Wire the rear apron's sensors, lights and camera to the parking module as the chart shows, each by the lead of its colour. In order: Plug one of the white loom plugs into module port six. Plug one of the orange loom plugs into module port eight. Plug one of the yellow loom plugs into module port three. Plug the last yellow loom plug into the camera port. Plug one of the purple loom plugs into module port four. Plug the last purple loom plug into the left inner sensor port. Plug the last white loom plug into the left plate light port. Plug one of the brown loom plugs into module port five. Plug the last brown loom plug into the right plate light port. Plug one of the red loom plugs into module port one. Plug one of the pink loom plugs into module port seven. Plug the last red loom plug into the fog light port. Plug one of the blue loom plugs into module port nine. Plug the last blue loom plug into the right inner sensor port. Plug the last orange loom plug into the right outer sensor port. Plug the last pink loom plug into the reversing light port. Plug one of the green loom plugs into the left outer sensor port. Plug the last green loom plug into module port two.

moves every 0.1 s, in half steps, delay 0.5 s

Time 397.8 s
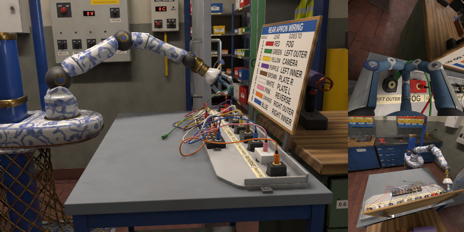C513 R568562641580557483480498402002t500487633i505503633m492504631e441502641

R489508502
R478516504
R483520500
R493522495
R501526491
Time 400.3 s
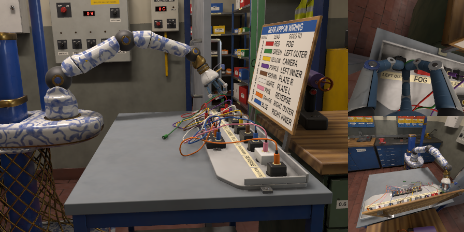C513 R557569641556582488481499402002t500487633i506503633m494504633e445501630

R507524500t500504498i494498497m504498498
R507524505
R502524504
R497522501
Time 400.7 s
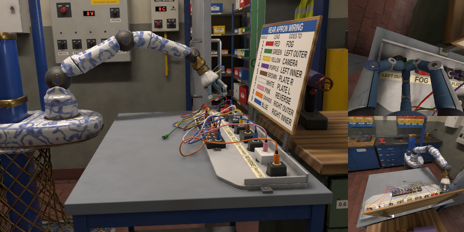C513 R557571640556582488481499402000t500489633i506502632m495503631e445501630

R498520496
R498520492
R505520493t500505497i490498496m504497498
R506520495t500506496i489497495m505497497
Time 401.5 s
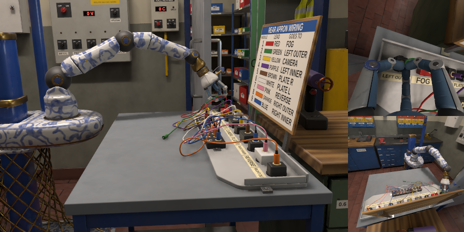C513 R557572641557581489481499402001t500488633i509501632m495503630e445502630

hold
Rt500509494i485495491m509495494
hold
R505508496t500508495i486496492m508496495
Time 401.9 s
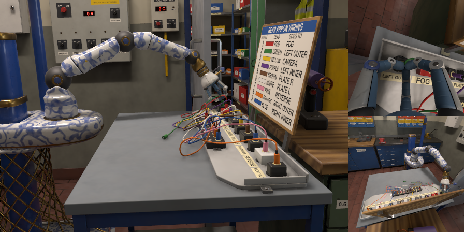C513 R557572641557582489481499402001t500488632i509501632m495503630e445502630

R505500496t500507496i488497494m506497496
R504496498t500506497i489497495m505497497
R502496497i490498496m504498498
Rt500502497i495500497m500500499
Rt500496499i503505499m493505501
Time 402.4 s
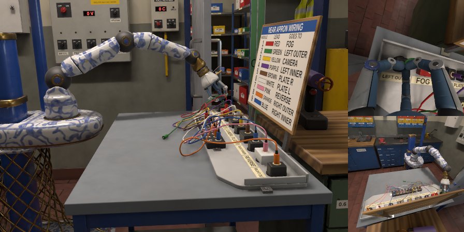C513 R557572641556582488481499402001t500488633i509501632m495503630e445502630

Rt500492499i509508500m488508502
Rt500492500i510508500m489507502
Ri509507501
Rt500499500i506505501
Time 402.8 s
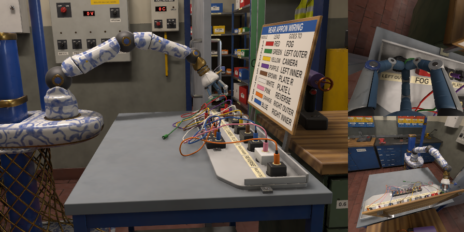C513 R558571641556582488481499402001t500488633i508501633m495502631e445502630

Ri505504501
Ri503502501
hold
R497496501
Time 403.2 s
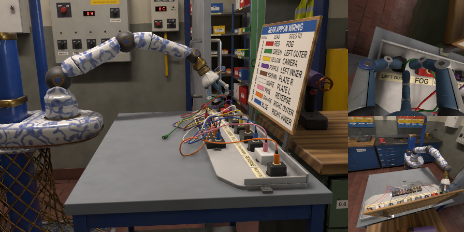C513 R558571641556582488481498402023t500480632i516509632m484510632e445502630

R478478504i500500501
R451460508
R423450510i498499500
R403454511i498498500
R401464510
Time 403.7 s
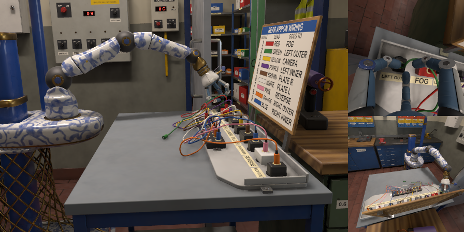C513 R557571641556582488481498402026t500480632i520512632m483510633e445502630

R411476510i499499500
R448488506
hold
R499502502
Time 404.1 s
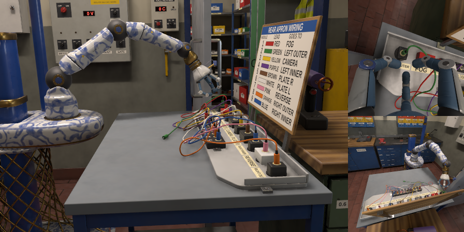C513 R543562643557581488481499402025t500480632i519511633m483510633e432484632

hold
R494498501
R470488494
R442478485
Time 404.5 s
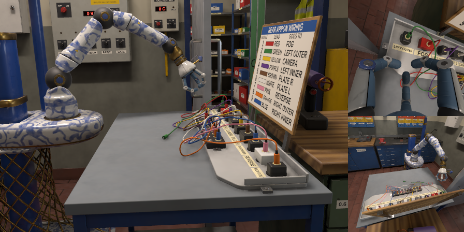C513 R530559644557582488481499402024t500480632i518510633m483510633e423476632

R415474469501500503500
R402478452500500507500
R399484436499498512500
R406488421500498517500
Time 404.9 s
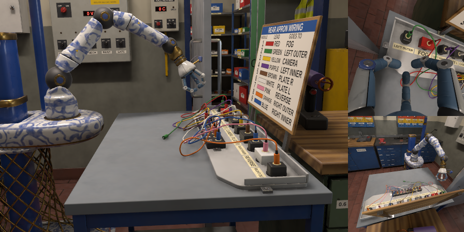C513 R528558644556582488481499402024t500480632i518510633m483510633e420474632

R417496409501496523500
R428502400502496526500
R441508392502496528500
R451510384502494528500
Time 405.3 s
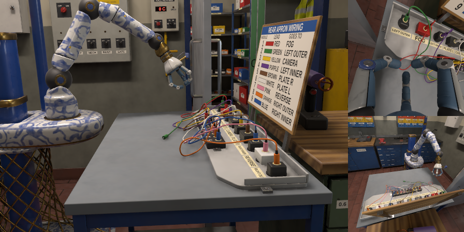C513 R508553634553584489482498402024t500480632i518510633m483510633e404463625

R463514380504494529500
R474518378504494529500
R485522376505494528500
R494522377505494525500e560526454
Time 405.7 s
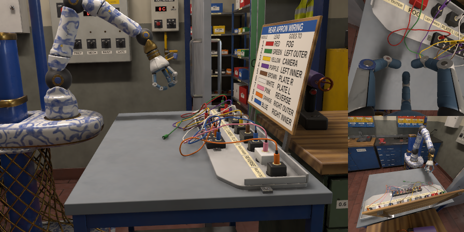C513 R492554613539592491485497401024t500480632i518510633m483510633e395459614

R502526376503496524500e569536445
R510530379503496521500
R516532385503496517500
R520534393501498513500
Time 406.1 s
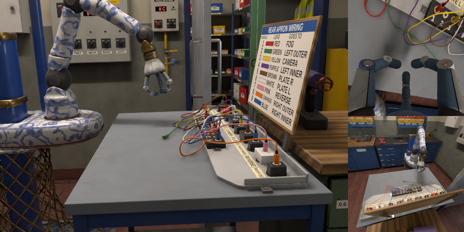C513 R485558587520598496491498400024t500480632i518510633m483510633e402461607

R519538409500498507500
R517540429
R511538452
R509534472
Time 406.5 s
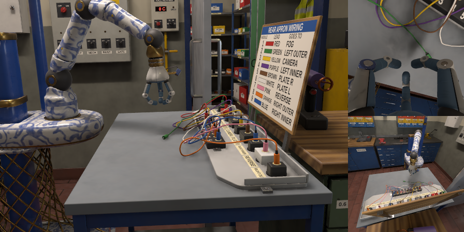C513 R486564561504600500495500400024t500480632i518510633m483510633e417470595

R505520489
R501508498499500502500
hold
hold
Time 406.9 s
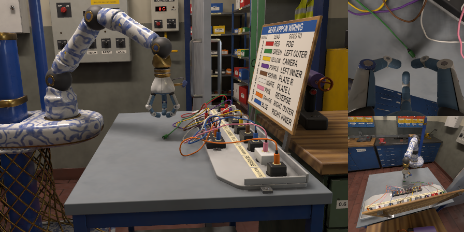C513 R489573544500600500496500400024t500480632i518510633m483510633e426480586

R504522512499498497500
R509548523499496497500
R510560524500496500500
R508558517500496500500
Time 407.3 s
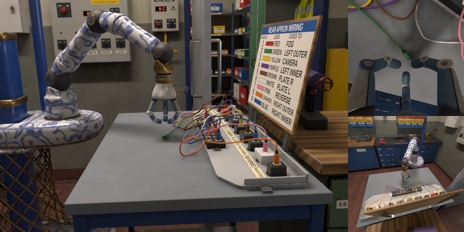C513 R490575543499600500496500400024t500480632i518510633m483510633e428482585

R504548512
R503532507
R501516503
hold
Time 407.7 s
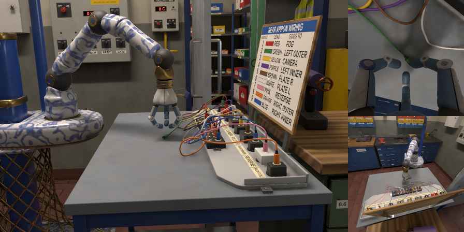C513 R492584547500600500498500400024t500480632i518510633m483510633e430484585

hold
R500504500t500499501
R500502500t500502501i499499501m501499501
Rt500504501i497498501m503498501
